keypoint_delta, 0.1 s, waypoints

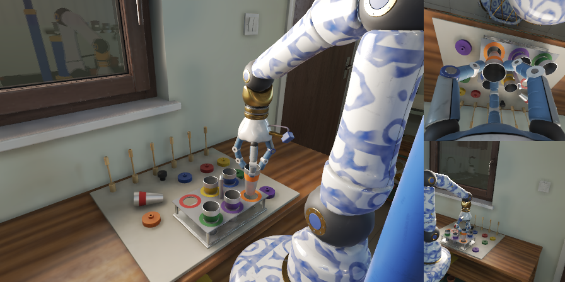R 110 365 620, 0 100 0, -93 0 -37, 37, tips 0 -27 146, 23 13 146, -22 13 146. Base. Camera 522, 0 42 91, 100 0 0

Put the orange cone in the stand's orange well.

R500515500487500495515500506t500512495i485491493m515490493 B500500500
